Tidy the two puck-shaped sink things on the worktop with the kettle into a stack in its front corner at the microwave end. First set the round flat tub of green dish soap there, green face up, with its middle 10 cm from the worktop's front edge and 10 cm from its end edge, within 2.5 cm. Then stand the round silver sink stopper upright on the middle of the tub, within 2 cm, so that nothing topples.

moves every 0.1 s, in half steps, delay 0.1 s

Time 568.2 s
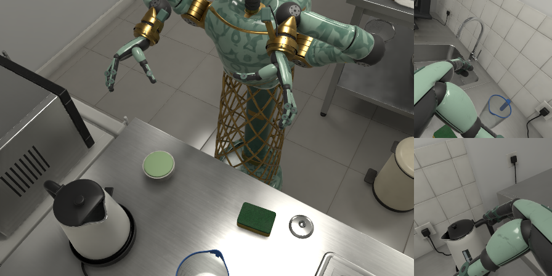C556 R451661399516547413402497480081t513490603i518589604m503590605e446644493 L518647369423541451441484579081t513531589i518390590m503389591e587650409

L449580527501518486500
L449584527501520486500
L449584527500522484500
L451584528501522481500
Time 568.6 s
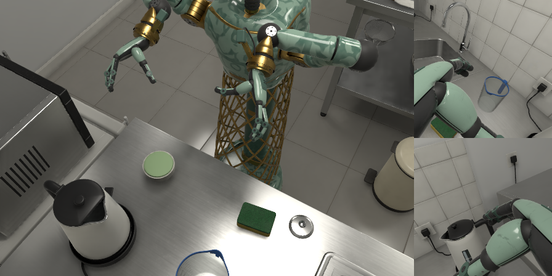C556 R451661399516547413402497480081t513490603i518589604m503590605e446644493 L507664374422548461450489586081t513531589i518390590m503389591e583652406

L452584525501522481500
L454586524501524481500
R501500502 L454586524501524481500e453524474
L454586524501524481500
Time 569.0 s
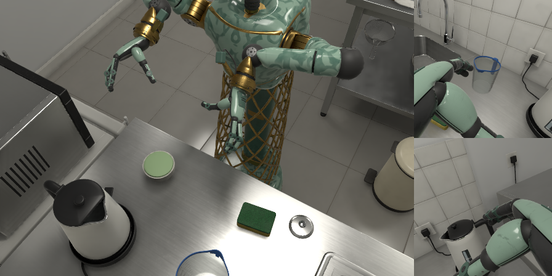C556 R451661399516547413402497480081t513490603i518589604m503590605e446644493 L496684380424559474465495593081t513531589i518390590m503389591e574653402

L453586523502524483500
L455586522502522483500
L455586522499522482500
L454586520500522484500
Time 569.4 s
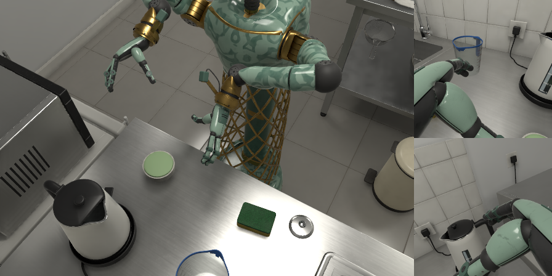C556 R451661399516547413402497480081t513490603i518589604m503590605e446644493 L485703385429570487481499598081t513531589i518390590m503389591e562659398

L453588518501520486500
L455582514499516487500
L458572511500514488500e447548500
L463560508499512491500
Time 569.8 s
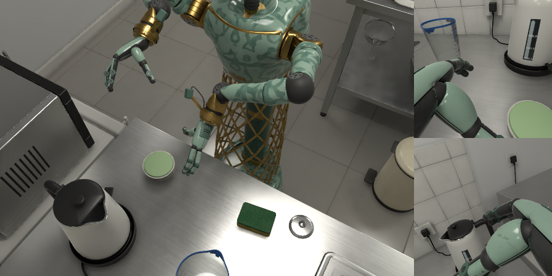C556 R451661399516547413402497480081t513490603i518589604m503590605e446644493 L474723389437578497496500600081t513531589i518390590m503389591e548667397

L471548505499508494500
L483530503501504497500
L496510500
hold
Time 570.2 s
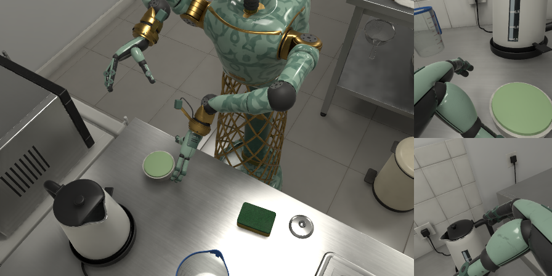C556 R450661399516547413402497480081t513490603i518589604m503590605e446644493 L467734390442581501502500600081t513531589i518390590m503389591e540674398

L504498500
hold
hold
hold
L504498500
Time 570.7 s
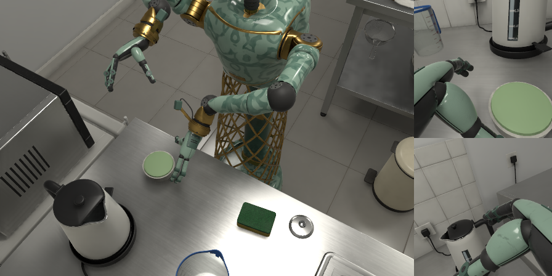C556 R451661399516547413402497480081t513490603i518589604m503590605e446644493 L467734390441581502502500600081t513531589i518390590m503389591e540674398

hold
L505500501
hold
hold
L490506503t500499501
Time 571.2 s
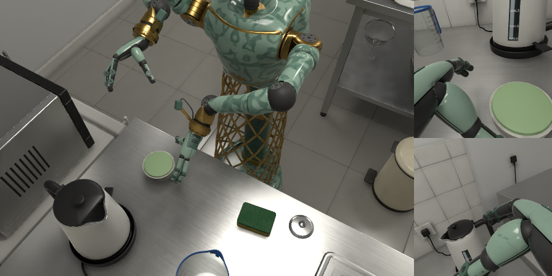C556 R451661399516547413402497480081t513490603i518589604m503590605e446644493 L468734390441581502502500600081t513531589i518390590m503389591e541674397

L476512507t500497503i500502502m500502501
L464520509t500498502i500503503m500503503
L459526510i500502501m500501501
L466526508498500501500t500495503i500504502m500503501
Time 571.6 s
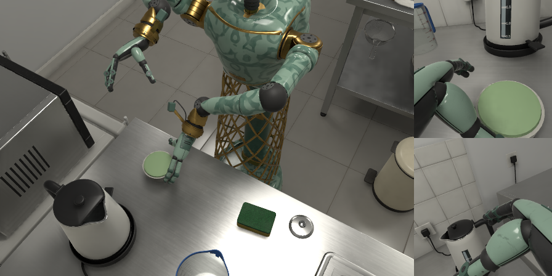C556 R451661399516547413402497480081t513490603i518589604m503590605e446644493 L460738391442581502502500600081t513529591i518392592m503391593e534678401

L473524506t500498502i500501501m500501500
L483522503t500496502i500504502m500502501
L491516501t500493504i500506504m500504502
L498508501t500501500i500499500m500499500
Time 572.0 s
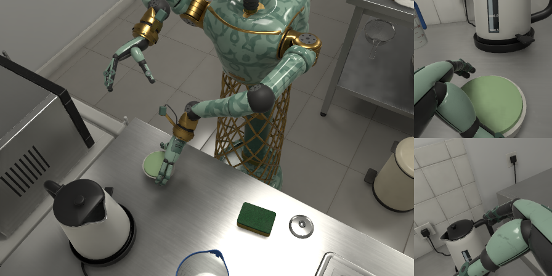C556 R450661399516547413402497480081t513490603i518589604m503590605e447644493 L455743392441581501502500600081t513526593i518395593m503393593e530682403

L501502502t500498501i500501501m500500501
Lt500504498i500498499m500500501
Lt500499500i500502501m500501501
Lt500501500i500501502m500503503
Lt500498502i500503503m500504504
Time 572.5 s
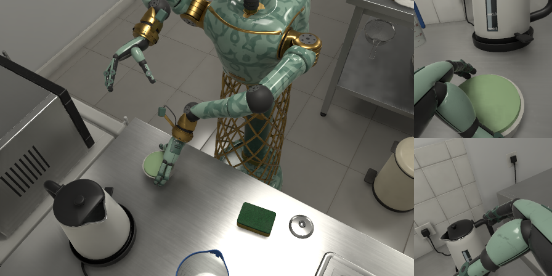C556 R451661399516547413402497480081t513490603i518589604m503590605e446644493 L454744392441581501502501600081t513525594i518397595m503394594e529683404

Li500504503m500505503
Lt500498502i500507504m500506504
Lt500498502i500506504m500506504
Lt500497502i500505503
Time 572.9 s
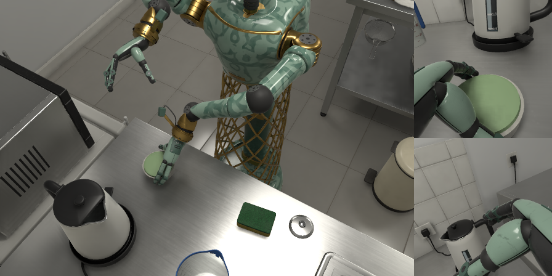C556 R451661399516547413402497480081t513490603i518589604m503590605e447644493 L454744392441581501502501600081t513522597i518403599m503401600e529683404

Li500505503m500505503
Lt500497501i500501500m500505503
Lt500496502m500505503
Lt500496502m500505503
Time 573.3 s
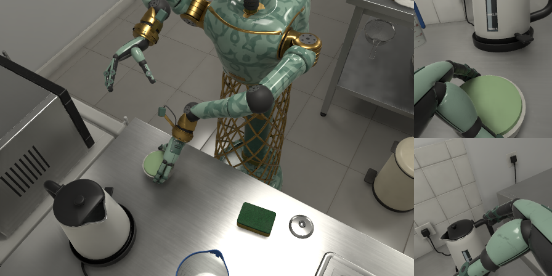C556 R451661399516547413402497480081t513490603i518589604m503590605e446644493 L454744392441581501502501600081t513518599i518405601m503407604e529683404

Li500499500m500505502
Lt500496502i500498499m500501500
Lt500498501i500499500m500502500
Lt500494502i500504502m500504501
Lt500488503i500509503m500508501
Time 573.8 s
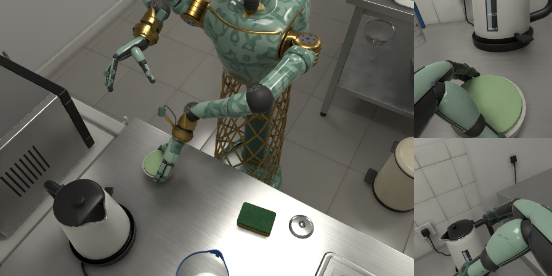C556 R451661399516547413402497480081t513490603i518589604m503590605e447644493 L454744392441581501502501600081t513515601i518404600m503408605e529683404

Lt500483504i500512504m500510502
hold
Lt500484503i499509503m500511501
hold
Li499510503m500512501
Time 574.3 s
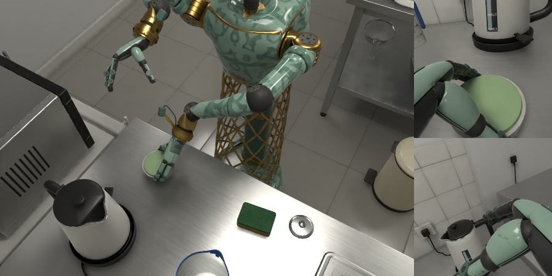C556 R451661399516547413402497480081t513490603i518589604m503590605e447644493 L454744392441581501502501600081t513512602i518407601m503409605e529683404

L504498502
L502486503500502500500
L495472507500504500500
L479466524500508500500
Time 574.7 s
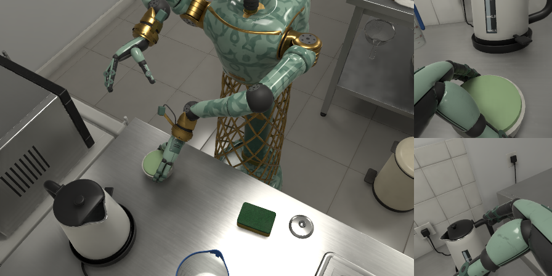C556 R450661399516547413402497480081t513490603i518589604m503590605e447644493 L453741392441581502504501600081t513511602i517406601m503408605e529681404

L462466543500514500500t499487503
L452482553501518502500
L449500552501518502500
L459516542500514500500
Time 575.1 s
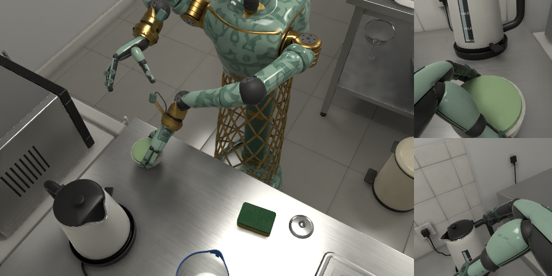C556 R451661399516547413402497480081t513490603i518589604m503590605e446644493 L444737401442581508514501599081t513512602i517407602m503409605e524680408

L473526529500510500500
L490526515
L501520506
L505510501
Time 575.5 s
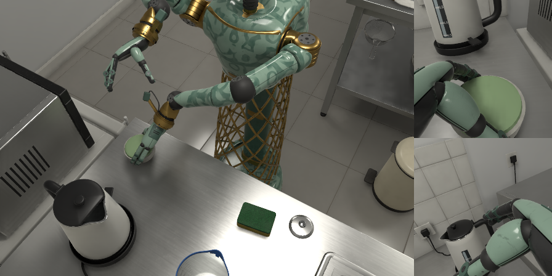C556 R450661399516547413402497480081t513490603i518589604m503590605e447644493 L438743407443581512520500598081t513513602i517407602m503409605e519686414

hold
hold
Lt498485503i500510503
hold
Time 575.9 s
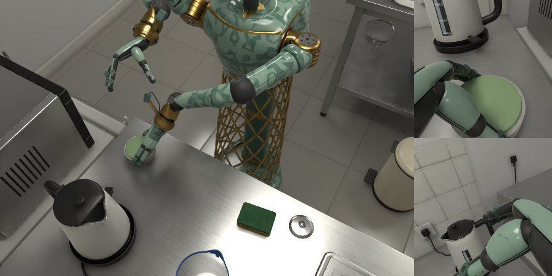C556 R451661399516547413402497480081t513490603i518589604m503590605e447644493 L439743407442581511520500598081t513513602i517407602m503409605e519686414

hold
L506498503
hold
hold
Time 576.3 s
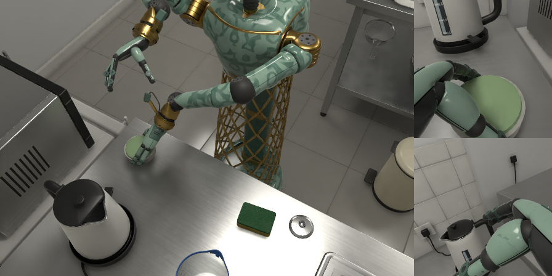C556 R451661399516547413402497480081t513490603i518589604m503590605e447644493 L439743407443581512520500598081t512513602i517407602m503409605e519686414

hold
L505500501t500493502i500505502m501506501
Lt501500500i500500501m500500501
Lt500502499i500499499m500499499
Lt500503498i500498498m500498498
Lt499504498i500497497m500497497
Lt500505498i500494496m500492495
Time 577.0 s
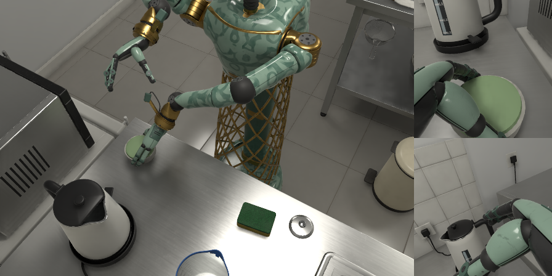C556 R451661399516547413402497480081t513490603i518589604m503590605e447644493 L439743407442581511520500598081t512515601i518405601m503407604e519686414

Lt498504498i500496498m500494496
Li500499500
Lt500501499
Lt502501500
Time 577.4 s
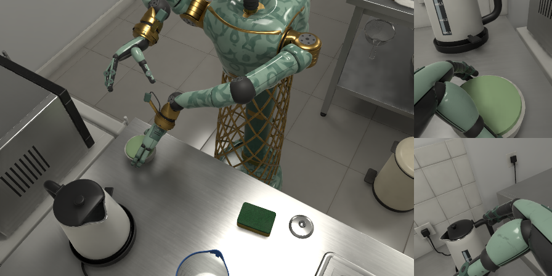C556 R451661399516547413402497480081t513490603i518589604m503590605e447644493 L439743407443581511520500598081t511520598i518401598m503400599e519686414

L509488499t502504497i500497497m500496497
L515470498i500496497
L531458489e523474473
L554452481
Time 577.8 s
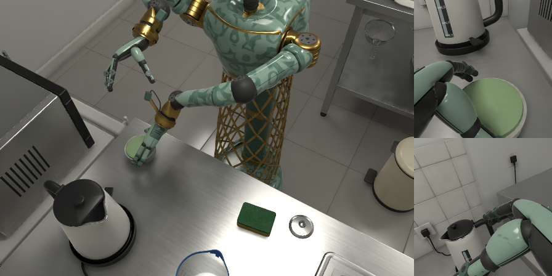C556 R450661399516547413402497480081t513490603i518589604m503590605e447644493 L441739407443581511520500598081t513523596i518398596m503397597e522682411

L572452472500498500500t500494504i500508505m501509506
L585460467500490500500t500488508i500511508m501512508
L591468466500484500500i500511508m500512508
L593474465499478498500i500512506m500512504
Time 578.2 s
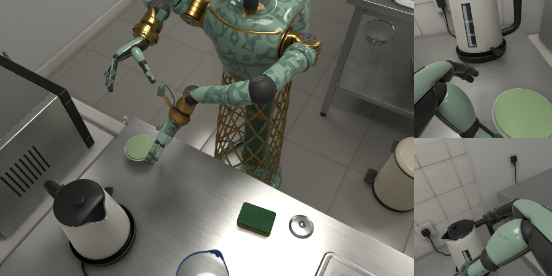C556 R451661399516547413402497480081t513490603i518589604m503590605e447644493 L454730401442581509517501599081t513519599i518403600m504403601e532674403

L593478465499474498500t500492503i500515503m500513502
L595482464499472498500t500487502i500513502m500512500
L596486463498470497500i500511500m500512500e559488482
L596490463500468496500t500492501i500510500m500512500
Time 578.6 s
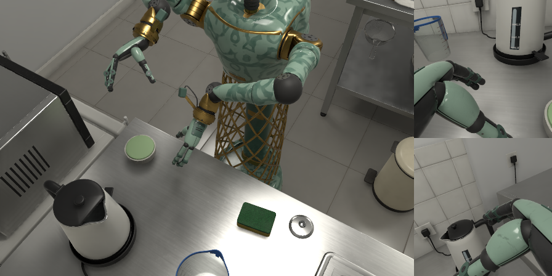C556 R451661399516547413402497480081t513490603i518589604m503590605e446644493 L476725391441581496496502600071t513504605i518421606m504420605e549667397

L596492463501468497500t500489500i500511500m500512500
L595492464499466498500t500489500i500511500m500512500
L595494464499464498500i500509500m500505500
L594496462498464497500t500491500m500505500
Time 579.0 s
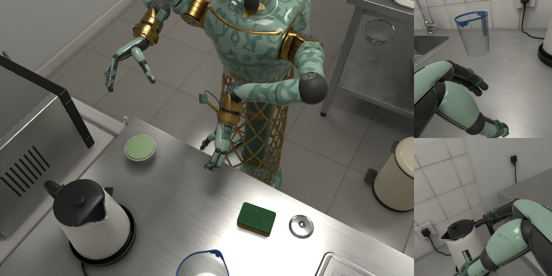C556 R451661399516547413402497480081t513490603i518589604m503590605e446644493 L497723383445581482472502596045t513492605i518434606m504434605e562665395

L594496462498464497500t500501500i500502500m500501500e559508498
L594498462499464498500t500494499i500506499m500505499
L594500462499466498500t500496500i500501500m500502500
L594500462498466497500
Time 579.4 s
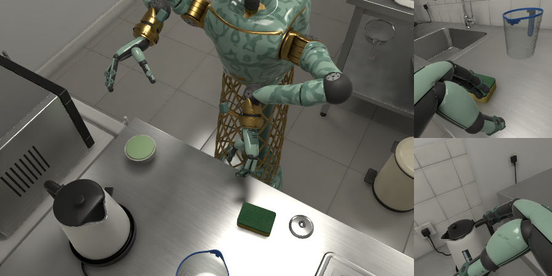C556 R451661399516547413402497480081t513490603i518589604m503590605e446644493 L517722374452582468448503586036t513487605i518440605m504438605e576666396

L594502462498466497500t500496500i500501500m500501500
L594502462498466497500t500498500i500499500m500500501
L594504462498468497500m499500500
L593506460499472498500m500499500
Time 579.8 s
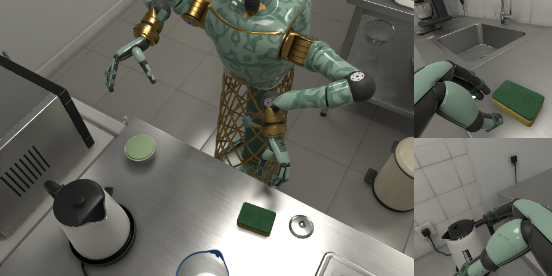C556 R451661399516547413402497480081t513490603i518589604m503590605e446644493 L535722366461582458431504573031t513483605i518440605m504439605e587669398

L587506463497474499500
L580508467496478498500
L566512471498482497500
L552514477499486498500m500501500
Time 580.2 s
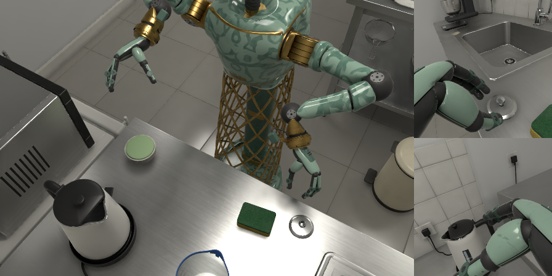C556 R451661399516547413402497480081t513490603i518589604m503590605e446644493 L554723357469581451419505559032t513483605i518439605m504438605e600675405

L533512485499490498500
hold
L503500501
hold
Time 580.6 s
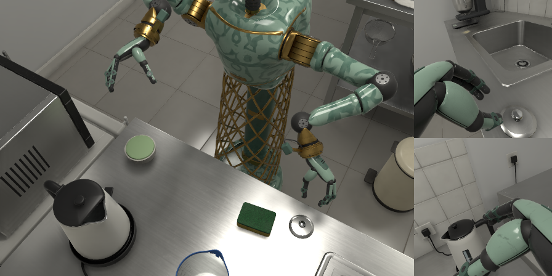C556 R451661399516547413402497480081t513490603i518589604m503590605e446644493 L562726353473582449415506553032t513483605i518439605m504439605e603678407

hold
hold
hold
L496498505
hold
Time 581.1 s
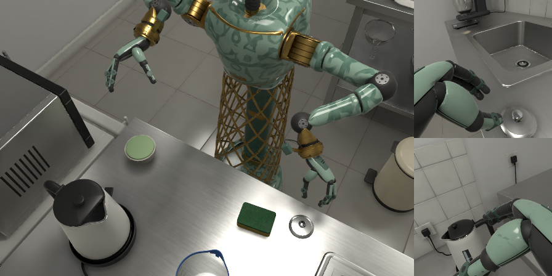C556 R451661399516547413402496480081t513490603i518589604m503590605e446644493 L562726353474582449415506553032t513483605i518439605m504439605e603678406

hold
hold
hold
L497514495
L491530484
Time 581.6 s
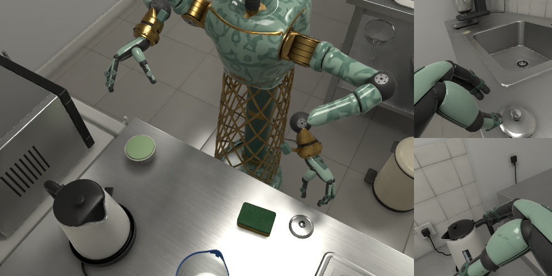C556 R451661399516547413402497480081t513490603i518589604m503590605e446644493 L561726353474582449415506553032t513483605i518439605m504439605e603678406

L486542476
L485548474
L486546476e462508474
L488540479501500502500t500495500i500505500m500504500
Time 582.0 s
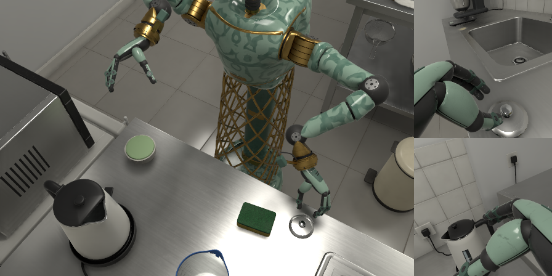C556 R451661399516547413402497480081t513490603i518589604m503590605e446644493 L559735348474582449415506553032t513483605i518439605m504439605e596676401

L491530484t500494500m500505500
L494518490i500506500m500505500
L496508498t500495500i500506500m500505500
Lt500495500i500506500m500505500
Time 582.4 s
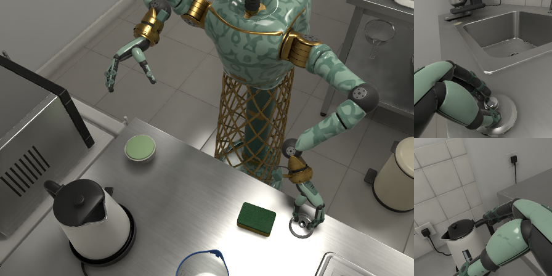C556 R451661399516547413402496480081t513490603i518589604m503590605e446644493 L556742343473582449415505553022t513478605i518443606m504443605e590678398

Li500506500m500505500
Lt500500499i500501500m500505500
Lt500500499m500505500
Li500500499m500505500
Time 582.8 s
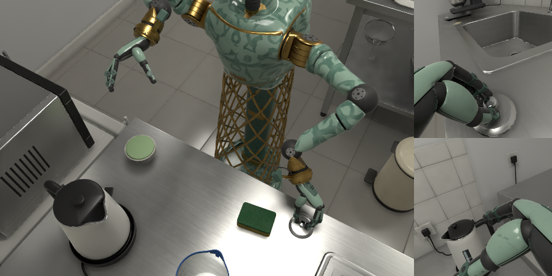C556 R451661399516547413402496480081t513490603i518589604m503590605e446644493 L556742343473582449415505553016t513476605i518447606m504448605e590679397

Lt500493499i500507498m500500499
Lt501488498i500509498m500500499
Lt501489498
Lt501489497m500502499
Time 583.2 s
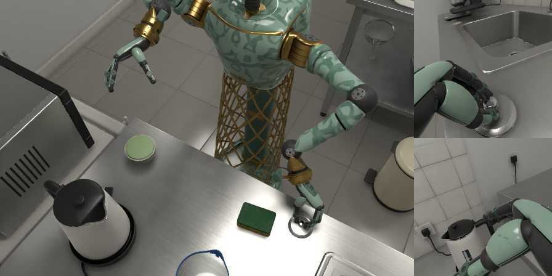C556 R451661399516547413402497480081t513490603i518589604m503590605e446644493 L556742343473582449415505553014t513476605i518448606m503450605e590679397

hold
Li499509497
hold
hold
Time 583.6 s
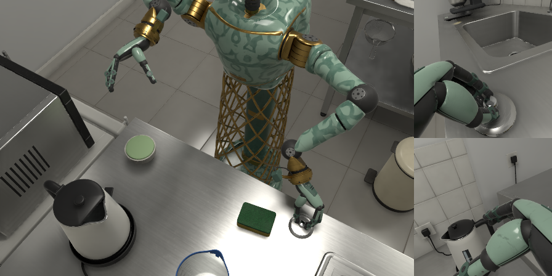C556 R451661399516547413402496480081t513490603i518589604m503590605e446644493 L556742343473582449415505553014t513475604i518448606m503450605e590679397

L499484503t501489497
L496468505i499509497
L484452512499504498500
L470442520499508498500t502488497i499510497m500503499
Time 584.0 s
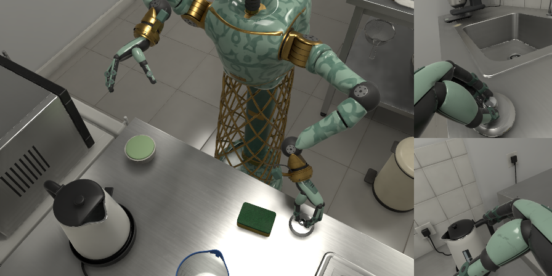C556 R451661399516547413402497480081t513490603i518589604m503590605e446644493 L556738343473582449415505553013t512475604i518448606m503450605e591677398

L447444533500514500500
L427454545500520500500t503487496i499511496
L413464550500524500500
L409474550500526500500
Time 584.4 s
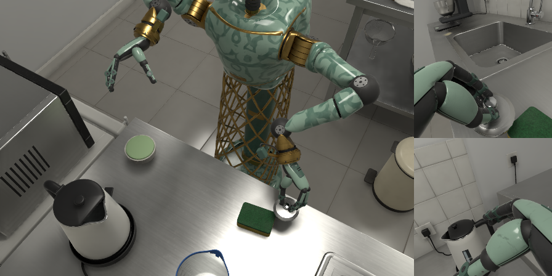C556 R451661399516547413402496480081t513490603i518589604m503590605e446644493 L540726352466582453424506565013t512475605i517448606m503451605e586670397

L409482550500530500500e448486486
L410486552501532502500
L411488554501534502500
L408490553501534502500
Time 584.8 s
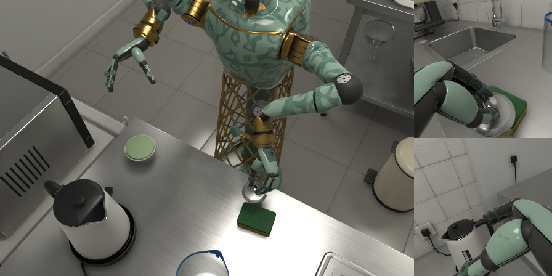C556 R451661399516547413402496480081t513490603i518589604m503590605e446644493 L520722363457582462441506581013t512475604i517448606m503451605e575666395

L406494554501534502500
L406496554500536500500
L407498551500536500500
L407500551501536502500
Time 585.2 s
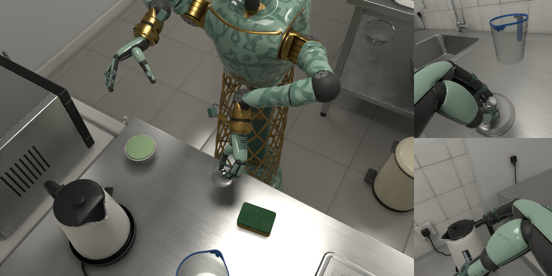C556 R451661399516547413402497480081t513490603i518589604m503590605e447644493 L502721373450582473461506592013t512475604i517448606m503451605e564664395

L407500551501536502500e443510505
L409500550501536502500
L409504550501534502500
L407506551499532503500
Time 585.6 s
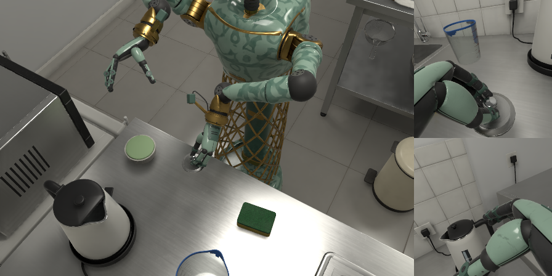C556 R451661399516547413402497480081t513490603i518589604m503590605e447644493 L481721384445582487486506599013t512475604i517448606m503451605e551664397

L407508551499530503500
L410510552501528502500
L410512552501526502500
L412516548501522502500
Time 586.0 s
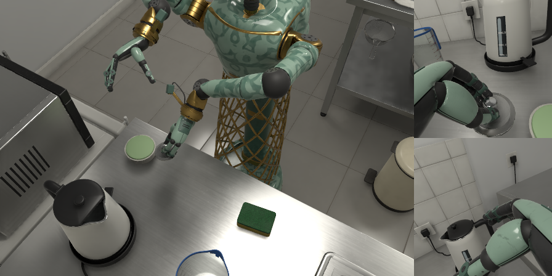C556 R451661399516547413402497480081t513490603i518589604m503590605e447644493 L460724396443582499507506600013t512475604i517448606m503451605e537667402

L424520544501514502500
L434524538502508503500
L452528530
L468530521
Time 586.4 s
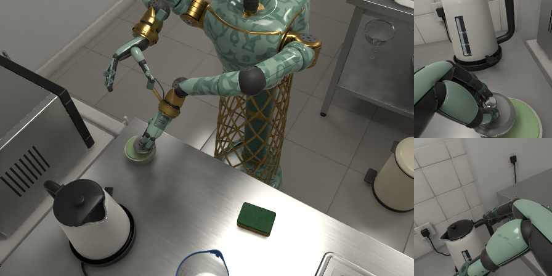C556 R450661399516547413402497480081t513490603i518589604m503590605e447644493 L444728405443582505516505599013t512475604i517448606m503451605e524673410

L485528511
L498522504498500501500
L503512501
hold
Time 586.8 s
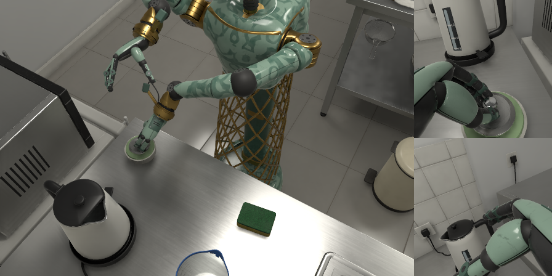C556 R451661399516547413402497480081t513490603i518589604m503590605e447644493 L440734407443582505516506598013t512475604i517448606m503451605e519679414

L504500502
hold
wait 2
L506500499
hold
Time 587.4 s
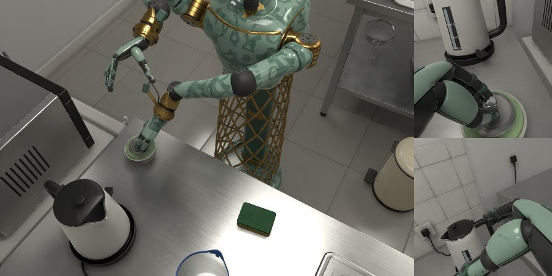C556 R451661399516547413402497480081t513490603i518589604m503590605e447644493 L440734407443582505516506598013t513475604i517448606m503451605e519679414

L506500499
hold
hold
hold
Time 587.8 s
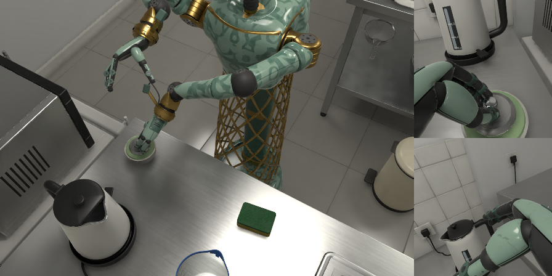C556 R451661399516547413402497480081t513490603i518589604m503590605e447644493 L440734407443582505516506598013t513475604i517448606m503451605e519679414

Lt501493499i500506499m500501500
L505498501t499500500i500501500m500501500
Lt500502500i500499500m500498500
Lt500503500i500497500m500497500
Lt500503500i500496500m500495500
